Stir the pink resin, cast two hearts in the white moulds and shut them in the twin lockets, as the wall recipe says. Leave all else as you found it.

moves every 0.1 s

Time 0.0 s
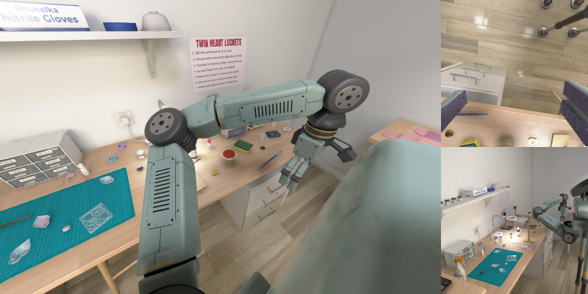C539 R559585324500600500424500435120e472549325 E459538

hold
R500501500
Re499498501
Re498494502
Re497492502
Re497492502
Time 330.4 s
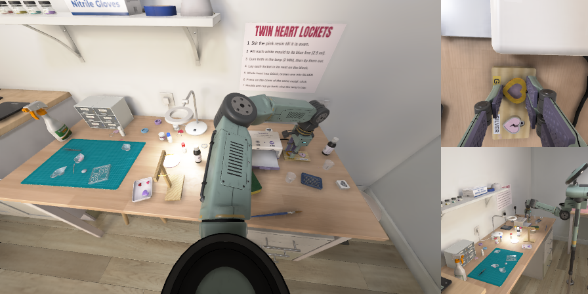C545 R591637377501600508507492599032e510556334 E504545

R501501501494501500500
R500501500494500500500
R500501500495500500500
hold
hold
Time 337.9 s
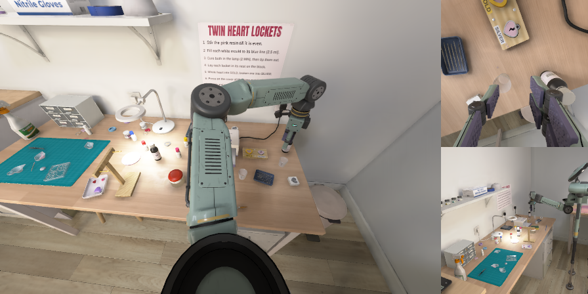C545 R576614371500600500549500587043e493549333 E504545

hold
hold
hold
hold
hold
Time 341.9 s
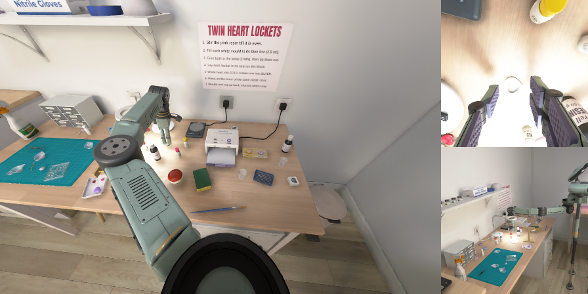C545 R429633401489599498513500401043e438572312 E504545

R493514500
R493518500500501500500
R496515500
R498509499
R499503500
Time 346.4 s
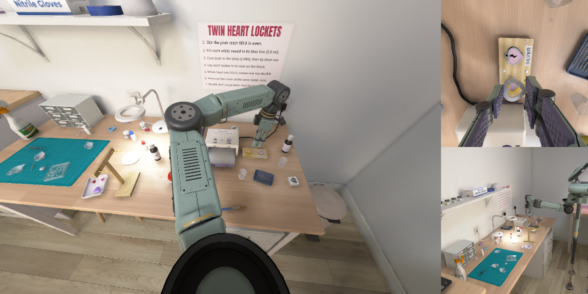C545 R546621381488599501492500400030e476561333 E504545

R511527498
R502518500
hold
R499500500
hold
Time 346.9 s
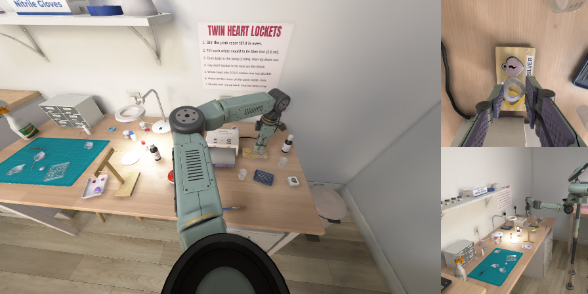C545 R548629381489599501492500400030e478564334 E504545

hold
hold
hold
R508505498506501500500
R516510496511502499500
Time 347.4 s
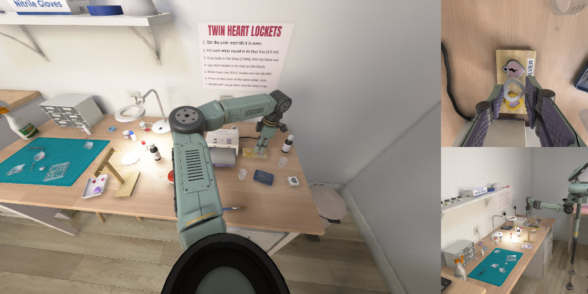C545 R551630380489599506491505401030e478564333 E504545

R515513495510502499500
R510514496507501499500
R504511498503500499500
R501507500
R500503501
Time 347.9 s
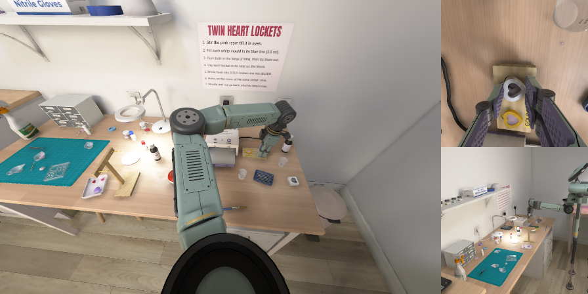C545 R554635379491598515490514401030e477566334 E504545

R500501502
R500500502
R500500502
R500501502497500500500
R500501502494500501500
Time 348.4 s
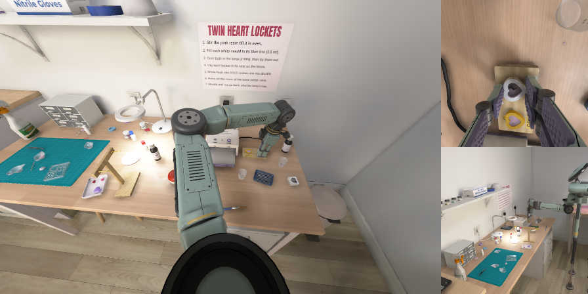C545 R554636380491599512490511401030e478566334 E504545

R500501501493500501500
R501501501494500501500
R500501501495500501500
R500501500495500501500
hold
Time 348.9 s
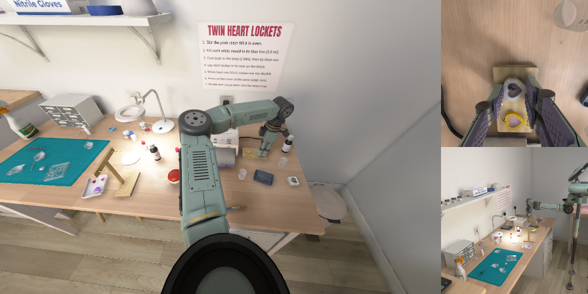C545 R554636380489599502490500401030e482568335 E504545

hold
hold
hold
R500500500500500500510
R500500500500500500508
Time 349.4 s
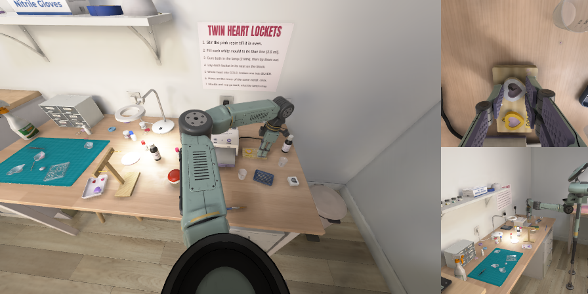C545 R554636380489599502490500401031e483568335 E504545

hold
hold
hold
hold
hold
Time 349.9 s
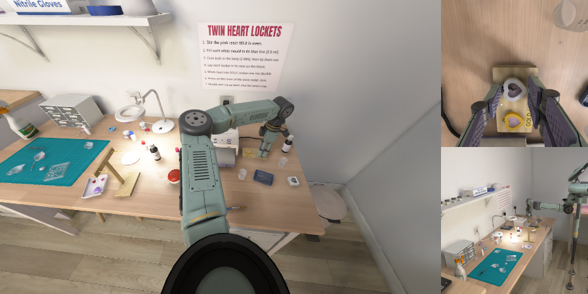C545 R554636380489599502490500401038e483568335 E504545

R499498501499500493500
R499496501498500488500
R498496501499500491500
hold
hold
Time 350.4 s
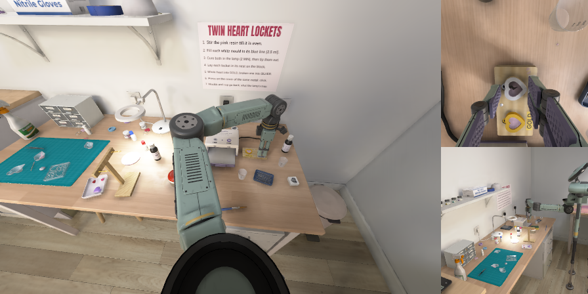C545 R554635381500600500490500401038e476570334 E504545

hold
R500500500500500500479
hold
hold
hold
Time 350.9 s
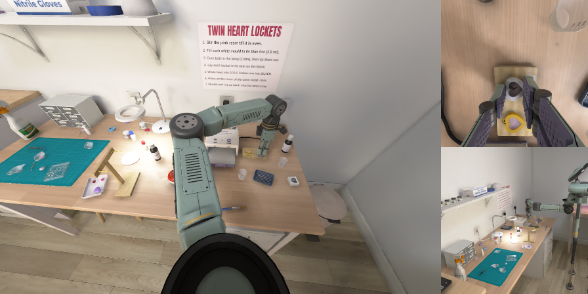C545 R554635381500600500490500401020e477570334 E504545

hold
hold
hold
R500502500
R500504500
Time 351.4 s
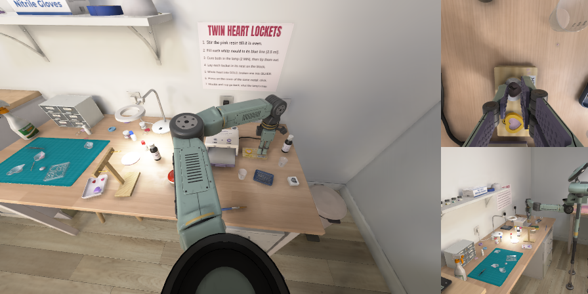C545 R554635381500600500490500401017e477570334 E504545

R500507500
R500508500
R499511500
R499514500
R499516499
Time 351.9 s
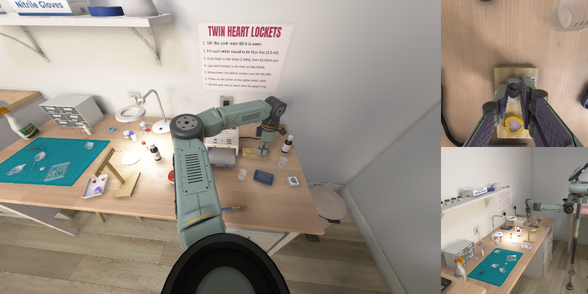C545 R554636381500600501490501401017e477571335 E504545

R499518499
R499519500
hold
hold
hold
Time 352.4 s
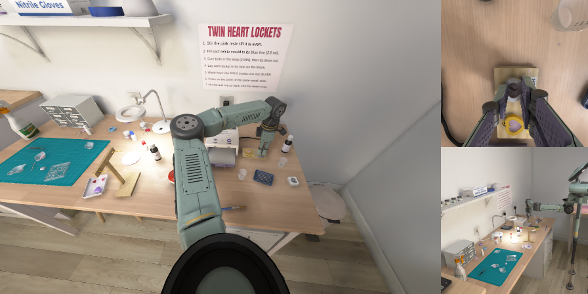C545 R554636381500600501490501401018e477571335 E504545

R499506499
R497494498499501500500
R487485492499511500500
R475480484500522500500
R463487477500532500500
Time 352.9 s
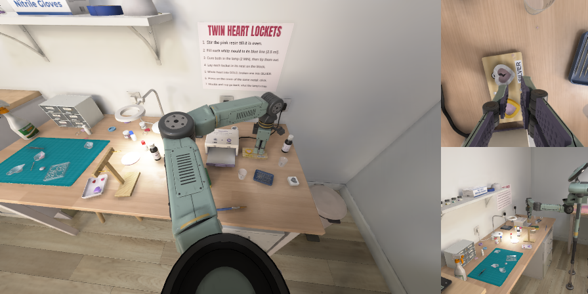C545 R547630376500600501469501405017e471568332 E504545

R455497472499540500500
R451501470499544500500
R451502469499543500500
R451502469499544501500
R450502469499544501500
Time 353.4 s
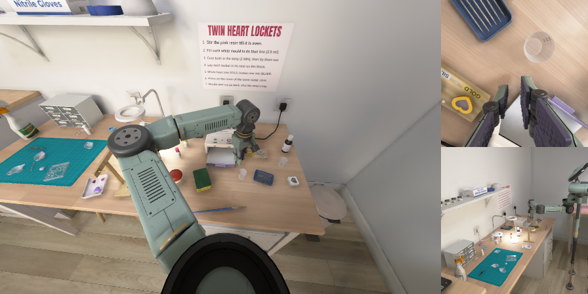C545 R522631361500600500411500455017e445568318 E504545

R451502469499544500500
R453504471499542500500
R466515482499531500500
R480524494500518501500
R493519508500507501500
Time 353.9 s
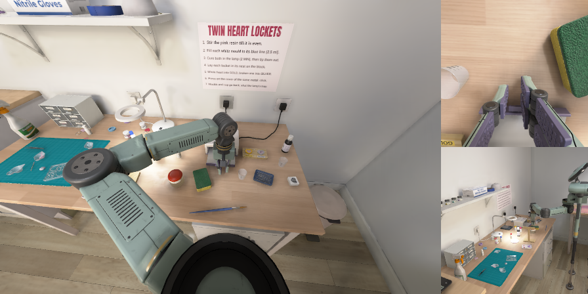C545 R504638351500600500400500508017e429573301 E504545

R499508516
R502502520499500500500
R502501521
R501500521
R501500519
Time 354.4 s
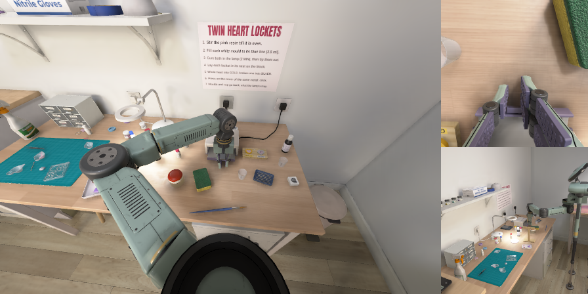C545 R505638362500600499400500508017e433574306 E504545

R501500516
R501500513
R501500509
R500500507
R500500505
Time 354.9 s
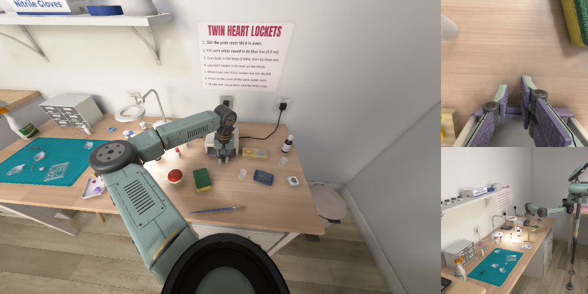C545 R505638368500600499400500508017e436574310 E504545

R501500504
R501500504
R500500503
R500500502e502504502
R500500502
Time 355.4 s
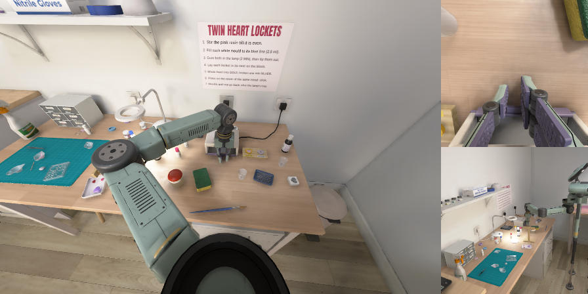C545 R505638369500600499400500508017e437574311 E504545

R500500502
R500500502
hold
hold
hold
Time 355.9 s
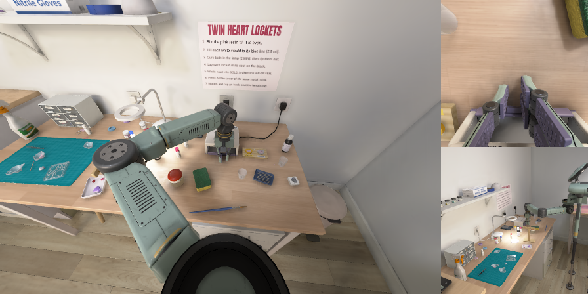C545 R505638370500600500400500508017e437575311 E504545

hold
hold
R499490493500500500540
R497480486500499500540
R488475478500495500540
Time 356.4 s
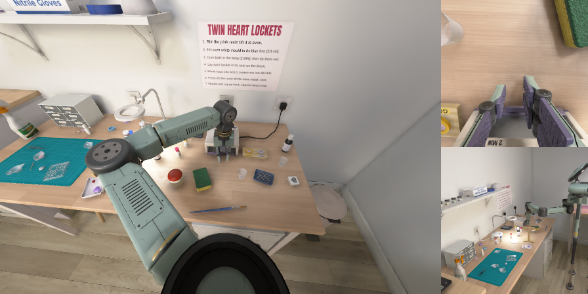C545 R504632366500600500400500507028e435572309 E504545

R478478473500490500540
R468487467500486500540
R464496462500484500539
R462500459499483500500
R464501462499483500500
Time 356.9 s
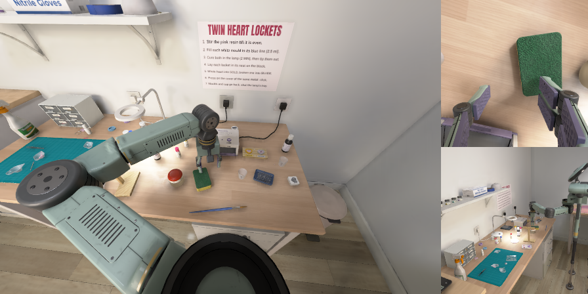C545 R487628347500600500402500480072e421569289 E504545

R471505471499487500500
R481509481499491500500
R491508490
hold
hold
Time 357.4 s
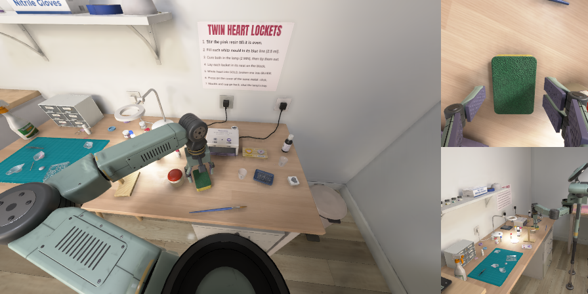C545 R480630340500600500405500469080e416570276 E504545

hold
hold
R500508500
R500516500
R500520500
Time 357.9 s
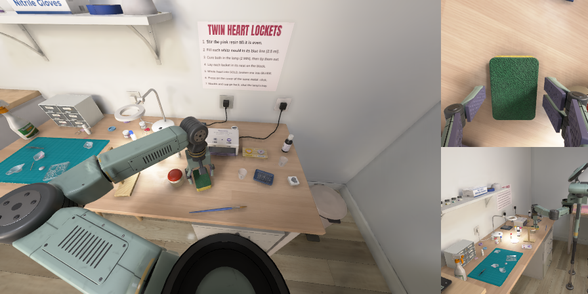C545 R480635340500600499405500469080e416571277 E504545

R500518500
R500510500
R500503500
hold
hold
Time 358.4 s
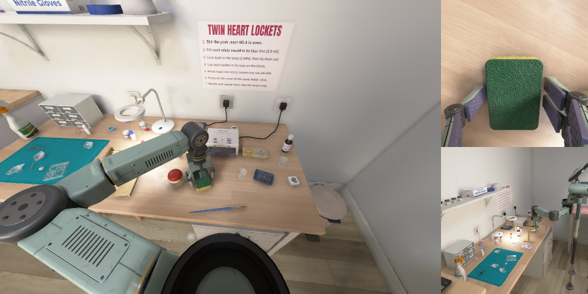C545 R480638340500600500405500469080e416573277 E504545

R500500500500500500481
hold
hold
hold
hold
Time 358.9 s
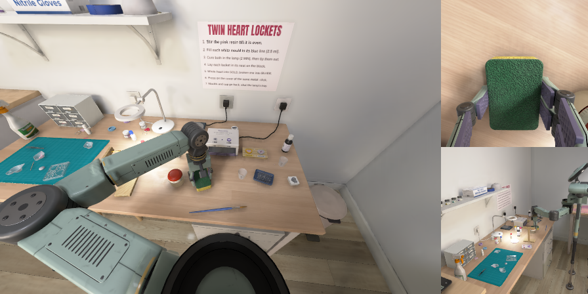C545 R480638340500600500405500470062e416573277 E504545

R500500500500500500497
hold
hold
hold
hold
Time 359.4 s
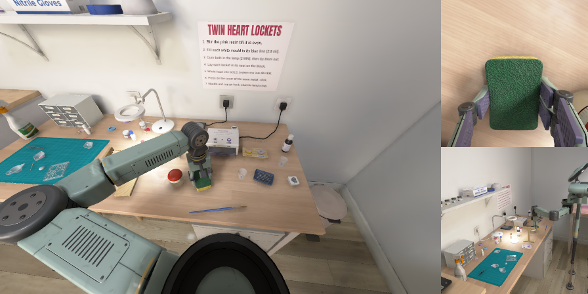C545 R480638340500600500405500470060e416573277 E504545

R503497505
R507494509
R510495514
R512499515
R509503513
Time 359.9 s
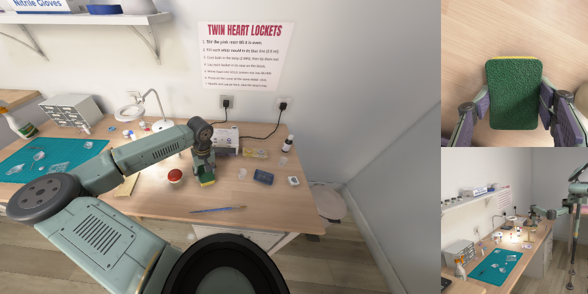C545 R484637346500600499405500470060e418573284 E504545

R506506508
R503505503501499500500
R501502500
hold
hold
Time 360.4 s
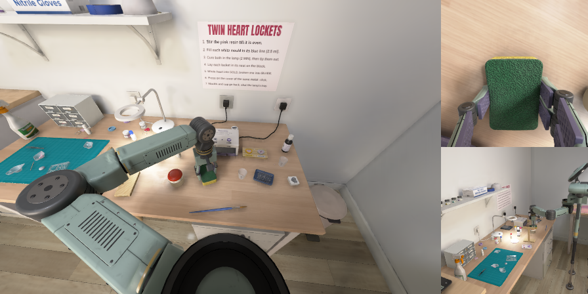C545 R485638348500600500405500469060e419573286 E504545

R500500500500500500520
hold
hold
hold
hold
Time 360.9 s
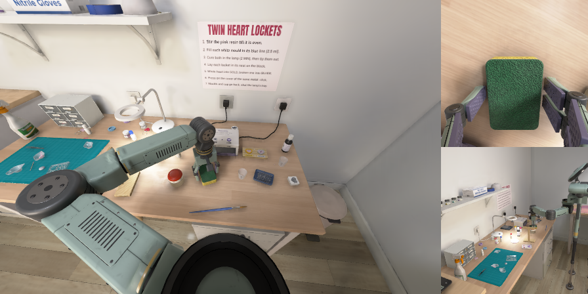C545 R485638348500600500405500469080e419573286 E504545

hold
hold
hold
R500484500500500500516
R500467499e500486498
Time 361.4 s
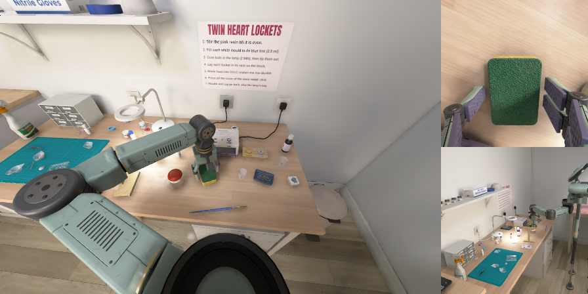C545 R486634347500600500405500469083e420572286 E504545

R499454493e499481494
R499451488
R499456486
R499467487
R499481492499501500500
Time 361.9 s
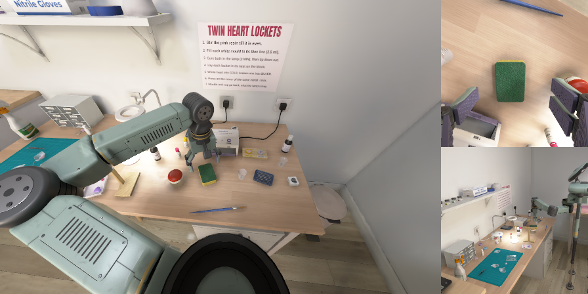C545 R485613342500600501405500469096e419563281 E504545

R500494497
hold
hold
hold
hold
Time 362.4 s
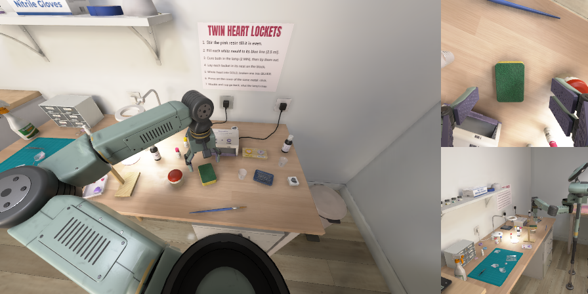C545 R485613341500600500405500470096e419562281 E504545

hold
hold
hold
hold
hold
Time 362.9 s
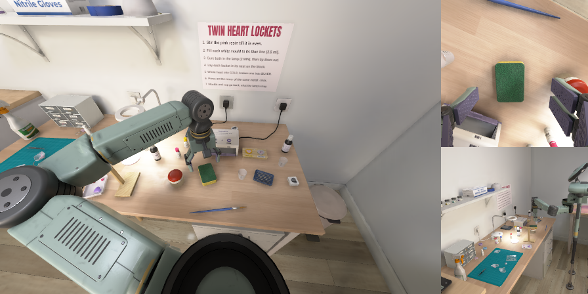C545 R485613341500600500405500470096e419562281 E504545

hold
hold
hold
hold
hold
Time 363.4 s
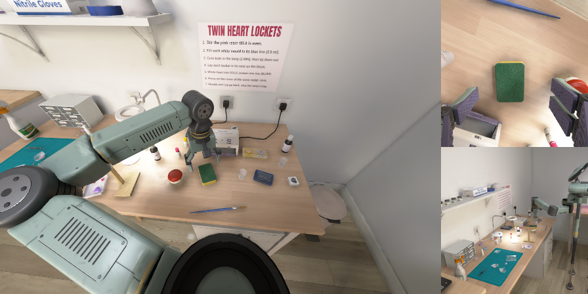C545 R485613341500600500405500470096e419562281 E504545

hold
hold
hold
hold
hold
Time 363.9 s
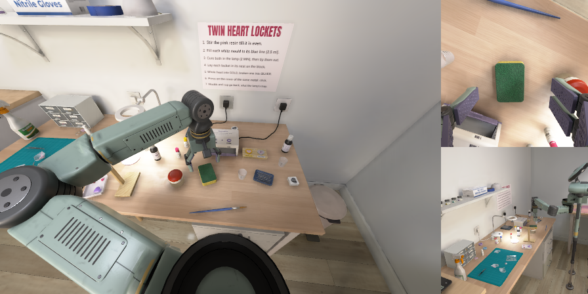C545 R485613341500600500405500470096e419562281 E504545

done
